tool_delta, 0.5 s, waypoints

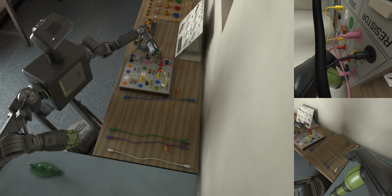R -322 869 437, -6 87 49, 99 -1 14, 96, tips 15 -12 123, 21 106 124, 4 106 125, -13 107 122, -28 104 102. L 128 1175 1211, 75 66 -3, -1 5 100, 2, tips 14 -34 125, 16 -57 126, 7 -46 63, -10 -43 56, -22 -42 51. Base. Camera 1247, 2 81 59, 100 -2 0

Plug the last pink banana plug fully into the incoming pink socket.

R500500500500500500500t500500500i500500500 L503501502495500505498t502487496i502514495m500500500r500500500l500500500 B500500500
